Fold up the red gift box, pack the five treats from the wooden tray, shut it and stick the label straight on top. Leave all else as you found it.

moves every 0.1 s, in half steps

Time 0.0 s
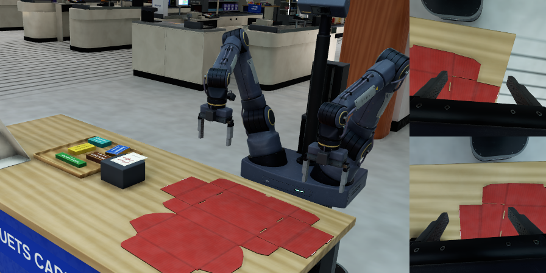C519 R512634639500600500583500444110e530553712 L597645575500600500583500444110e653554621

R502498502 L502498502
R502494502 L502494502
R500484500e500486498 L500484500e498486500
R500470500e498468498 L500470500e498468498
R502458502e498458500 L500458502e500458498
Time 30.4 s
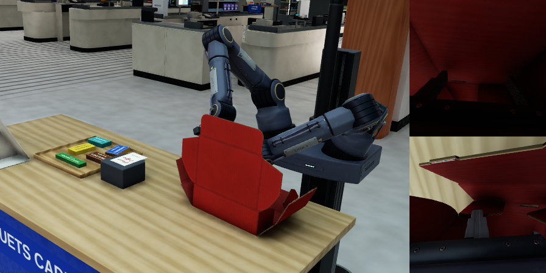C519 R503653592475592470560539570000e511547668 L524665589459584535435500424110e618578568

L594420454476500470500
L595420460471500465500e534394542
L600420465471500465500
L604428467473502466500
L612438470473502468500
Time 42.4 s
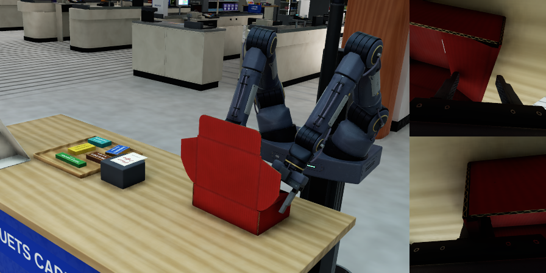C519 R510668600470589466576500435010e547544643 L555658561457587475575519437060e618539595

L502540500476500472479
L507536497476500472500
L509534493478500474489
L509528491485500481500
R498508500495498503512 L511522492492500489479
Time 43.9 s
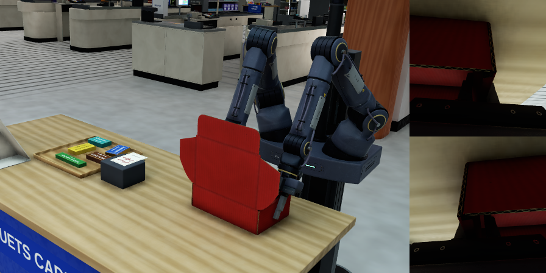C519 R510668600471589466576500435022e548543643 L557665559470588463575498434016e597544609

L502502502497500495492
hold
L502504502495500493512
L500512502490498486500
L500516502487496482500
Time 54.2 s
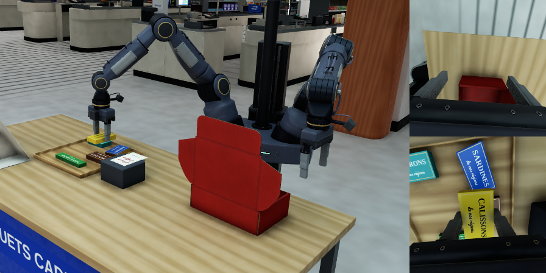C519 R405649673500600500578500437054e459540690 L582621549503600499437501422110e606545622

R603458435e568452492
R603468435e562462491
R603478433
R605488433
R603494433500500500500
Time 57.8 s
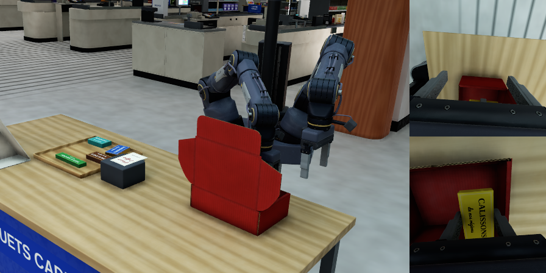C519 R546646569500600500578500437054e533563643 L582621549502600499437501422110e606545622

R497536504
R495574503
R495590503
R497582504
R499564504
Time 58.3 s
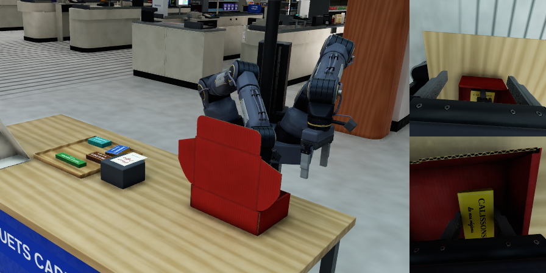C519 R545665569500600500578500437054e534572639 L582621549502600499437501422110e606545622

R500546502500498500510
R500524502500500500509
hold
hold
hold
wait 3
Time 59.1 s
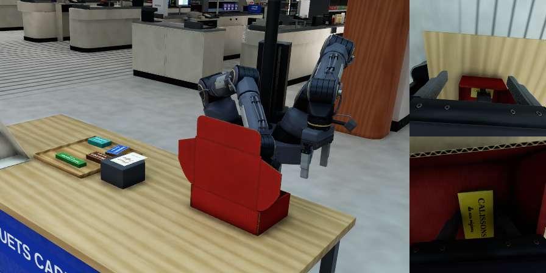C519 R545670569500600500578500437063e534576638 L582621549502600499437501422110e606545622

R499442504e502472510
R495388505e498440524
R483374518e489422533
R462392535e480416539
R434434559
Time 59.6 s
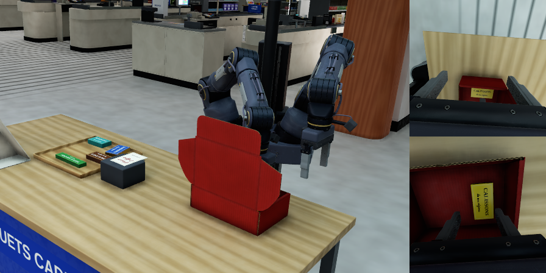C519 R543649571500600500578500437063e532559645 L582621549502600499437501422110e606545622

R413476580500500500508
R404496589
R401500590
R401502590502496500500
R401502590502494500500
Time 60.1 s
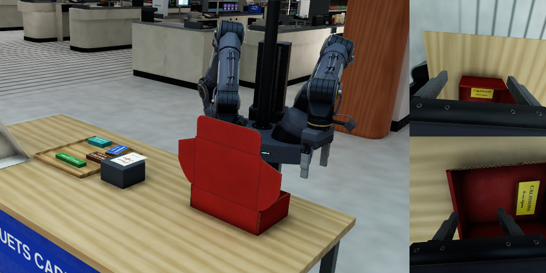C519 R519644593500600499578499438071e519539659 L582621549502600499437501422110e606545622

R401502590500494500500
R403502591500492500500
R403502591502492500500
R403502591502492502500
R406500587500492502500
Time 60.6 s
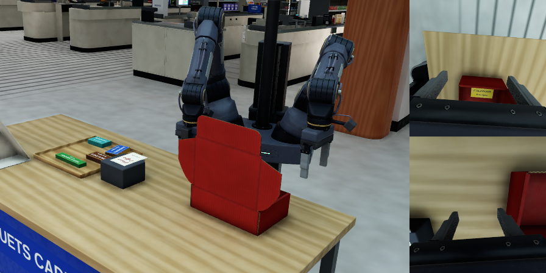C519 R490645620500600500583499444071e502529673 L582621549502600499437501422110e606545622

R404500589500494500500e448484547
R401502590502494500500
R404502589502492500500
R403502591500492500500
R404504589500492502500
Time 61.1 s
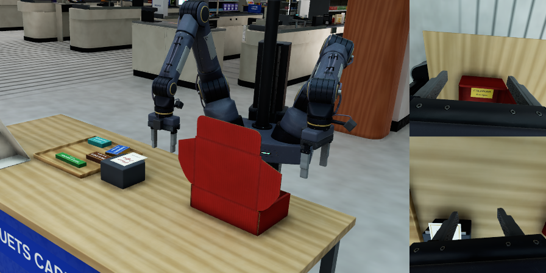C519 R463646644501600499587499450071e487525687 L582621549502600499437501422110e606545622

R406506587502492502500
R404510589502492500500
R406514587500492500500
R404516589500494502500
R406516589500494502500
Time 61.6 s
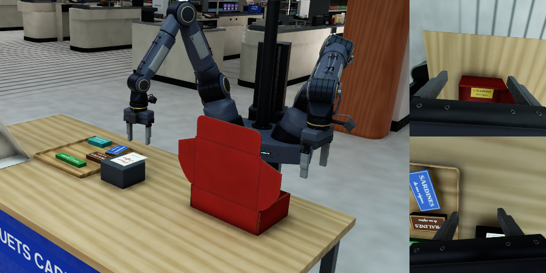C519 R437649668501600500590499457071e474528696 L582621549502600499437501422110e606545622

R406514587500492500500
R406516587502494500500
R411516584502496502500
R448508551500498502500
R485500518
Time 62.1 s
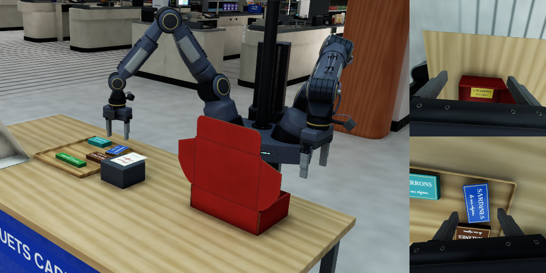C519 R414653689501600500592499461071e463534700 L581621549503600499437501422110e606545622

hold
hold
hold
hold
R504500501
hold
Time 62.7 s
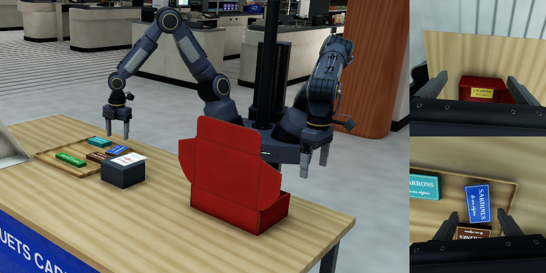C519 R414653689500600500592500461071e463534700 L582621549503600499437501422110e606545622

R504498501
hold
hold
hold
R500528500
R498558498500498500500
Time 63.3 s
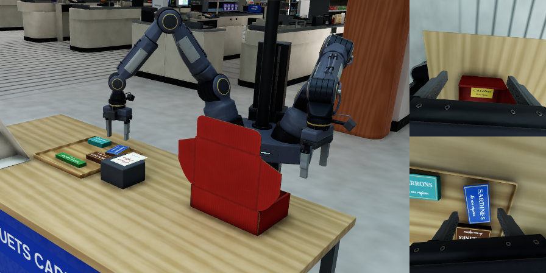C519 R415655689500600500592500461071e461535699 L582621549502600499437501422110e606545622

R498566498
R500558500
R502540500
R502526500
hold
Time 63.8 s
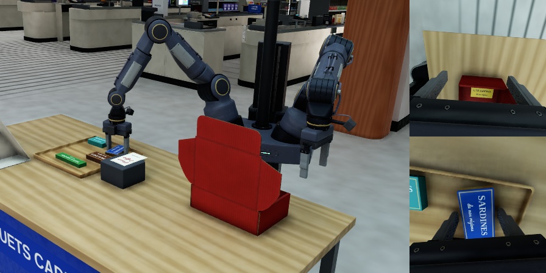C519 R414670688500600500592500462071e453543694 L582621549503600499437501422110e606545622

hold
R502498500
R502498500500500500473
hold
hold
hold
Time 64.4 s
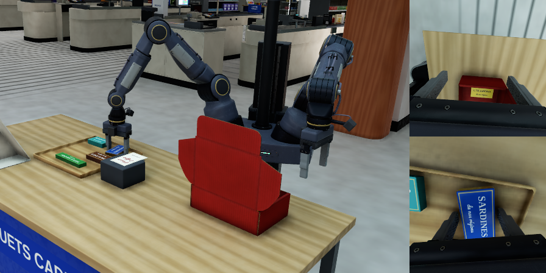C519 R414670688500600500592500462068e453543694 L582621549503600499437501422110e606545622

hold
hold
hold
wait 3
R518456487
R537416467
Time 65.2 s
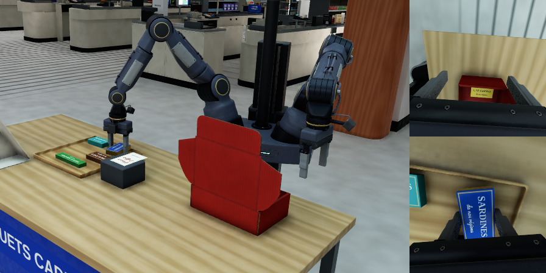C519 R416664686500600500592500462057e456541695 L581621549503600499437501422110e606545622

R558410448500502500500e579438502
R572432438500504500500
R579442429500506500500
R581448429500508498500
R582456427500510498500
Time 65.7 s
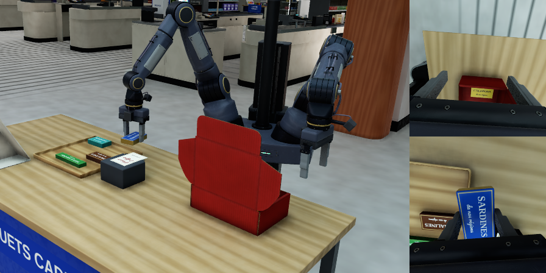C519 R436647668500600500590500457057e475527696 L582621549503600499437501422110e606545622

R582466425500510500500
R587480422500510500500
R589490420498508500500
R591496419498508500500
R589498420500510500500
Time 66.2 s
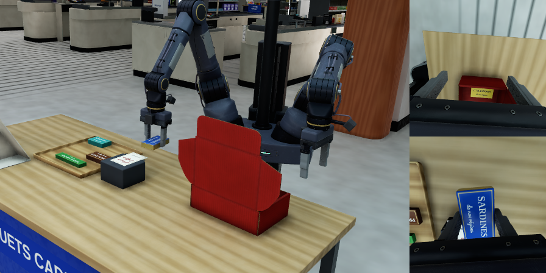C519 R460643645500600500586500449057e485525691 L582621549503600499437501422110e606545622

R587498422500510498500e547506444
R587496422498508498500
R589496420498508500500
R587498422498508500500
R589498420500508500500
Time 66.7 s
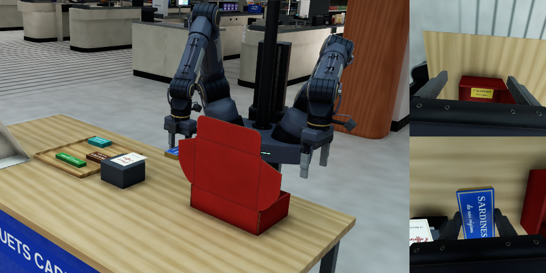C519 R484643623500600500581500442057e499527677 L582621549502600499437501422110e606545622

R587498422500508500500
R587498422498508500500
R587498422498506500500
R587498420
R587500422
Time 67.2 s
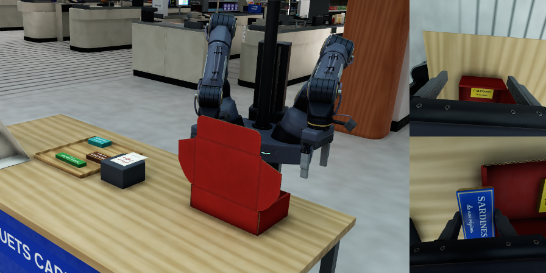C519 R508643601500600500578501438057e514535664 L582621549502600499437501422110e606545622

R582508423
R575518432
R547514459
R516504488
hold
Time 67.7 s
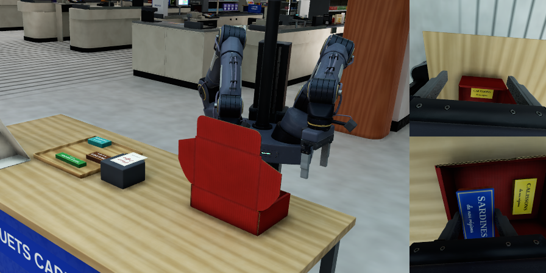C519 R521646589500600500578500438057e522544655 L582621549502600499437501422110e606545622

hold
hold
R498498502
R496498501
R493498503
hold
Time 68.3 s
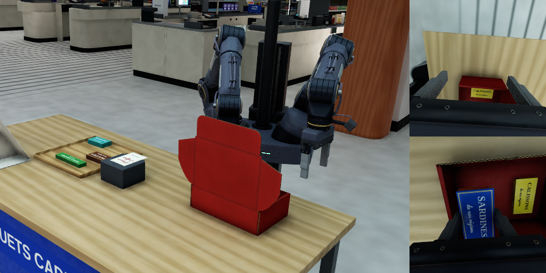C519 R520646589500600500578500438057e522544655 L582621549502600499437501422110e606545622

hold
hold
R500534502
R500574500
R500590502e510548461
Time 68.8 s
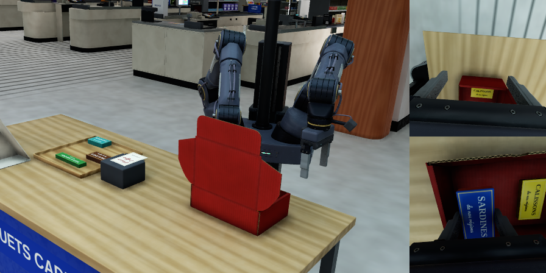C519 R520657589500600500578500438057e522548651 L582621549502600499437501422110e606545622

R502582502e509546465
R500566502e502540472
R500546502498500498510e499530480
R500522502498500498509e500516490
R497506504500500500500e499506496
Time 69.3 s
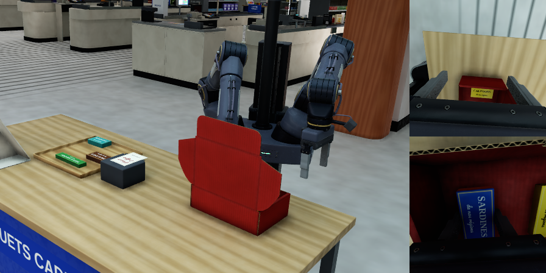C519 R520670589501600500578499438057e524556645 L582621549502600499437501422110e606545622

hold
hold
hold
hold
R500498502
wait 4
R502498502
hold
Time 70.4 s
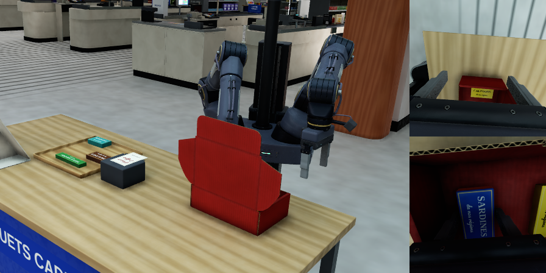C519 R520670589500600500578500438066e524556645 L582621549502600499437501422110e606545622

hold
hold
R498444502
R495392503
R483376516
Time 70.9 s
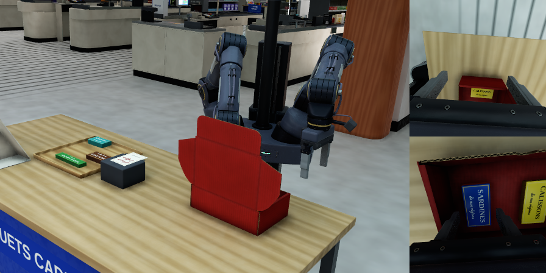C519 R520655589500600500578499438066e523549650 L582621549502600499437501422110e606545622

R467392531
R437434553
R410472573500502500504
R399494582500510500500
R401498582502518500500
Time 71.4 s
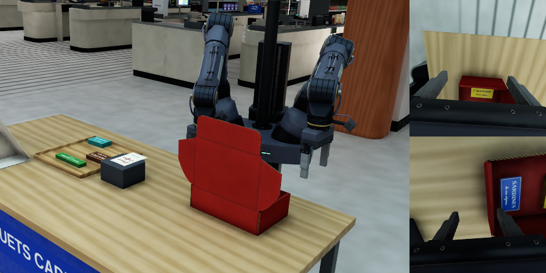C519 R502643604501600499576499436070e512534664 L582621549502600499437501422110e606545622

R399500582502532500500
R399500580500544500500
R398500576500550500500e468486527
R396502571502550500500
R392504571502550500500
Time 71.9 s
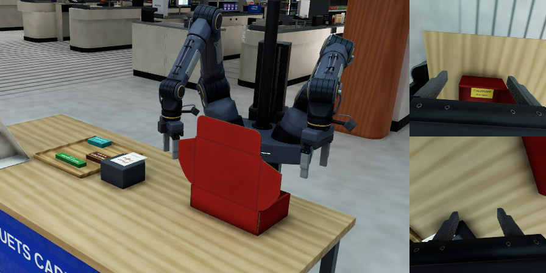C519 R471644627501600500541500409070e500529673 L582621549502600499437501422110e606545622

R390504570500550502500
R393504567500550502500
R393504567502550500500
R391504568500550500500
R393504567500548500500
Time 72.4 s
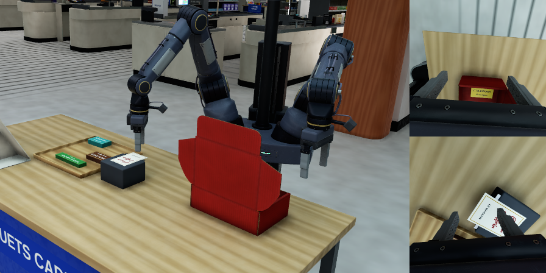C519 R441645645501600500494500400070e487530677 L582621549502600499437501422110e606545622

R393506567500550500500
R393510567502550502500
R391516568502550502500
R393522567500548500500
R395528565500536500500
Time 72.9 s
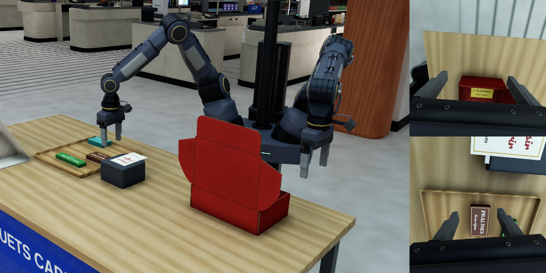C519 R414649662501600500453501412070e471539675 L582621549502600499437501422110e606545622

R404526560500524502500
R439516539500512502500
R482504513
hold
hold
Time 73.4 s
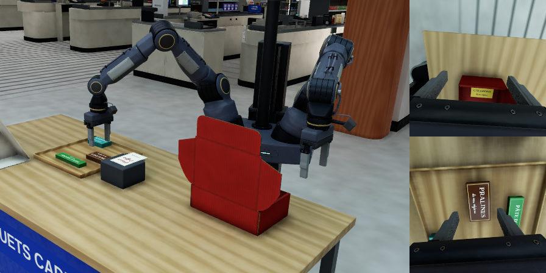C519 R400653670501600500444500417070e461546675 L582621549503600499437501422110e606545622

hold
hold
hold
R504498501
hold
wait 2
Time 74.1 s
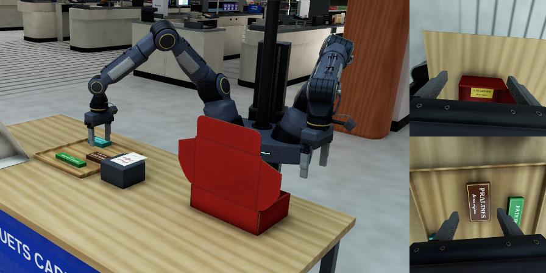C519 R401653670500600500444500417070e462546675 L582621549503600499437501422110e606545622

R498526498500504500497
R497556495500506500497e480538475
R496564497e475544476
R500558500e478538485
R502542502e483526491
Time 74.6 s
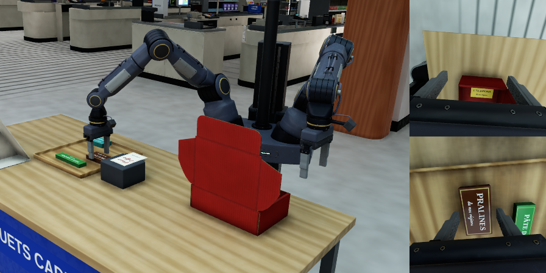C519 R400667669501600500442501419067e457554671 L582621549503600499437501422110e606545622

R502526502e489518494
R502512502e495510495
hold
hold
R502498500500500500473
hold
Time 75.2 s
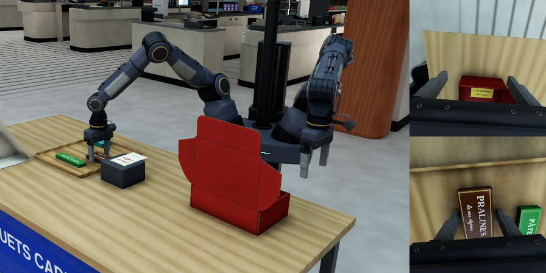C519 R400670669501600500442501419067e455556670 L582621549503600499437501422110e606545622

hold
hold
hold
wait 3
R515446494
R531398484
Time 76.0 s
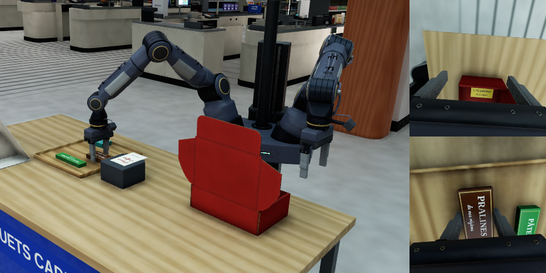C519 R401666669500600500442501419054e458553671 L581621549503600499437501422110e606545622

R553388472500494500500
R571404460500486500500
R589430449500474500500
R602454443500464498500
R608476439500460498500
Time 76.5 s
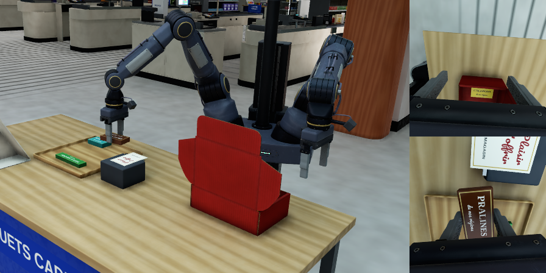C519 R420644657500600500457500410054e477534676 L582621549503600499437501422110e606545622

R611492438500458500500
R609498437500458500500e555484494
R611498436500456500500e554488490
R609498437500458498500e550490491
R609498437500460500500
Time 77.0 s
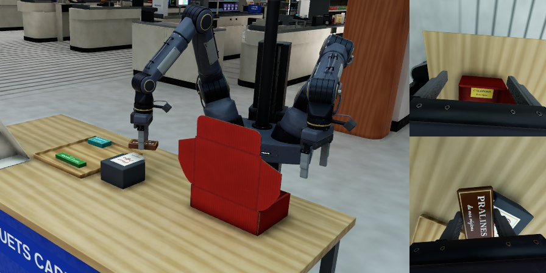C519 R450643639500600500496500400054e493529676 L582621549502600499437501422110e606545622

R609498437498460500500
R611498438498458500500
R609498437500456498500
R605498435500458498500
R604498431500458500500
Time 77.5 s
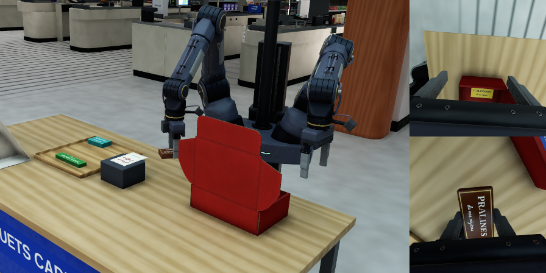C519 R479643621500600500535500406054e505530671 L582621549502600499437501422110e606545622

R604498427498458500500
R600498426498460498500
R596498426500460498500
R599498422500458500500
R598498424498460500500e545540458
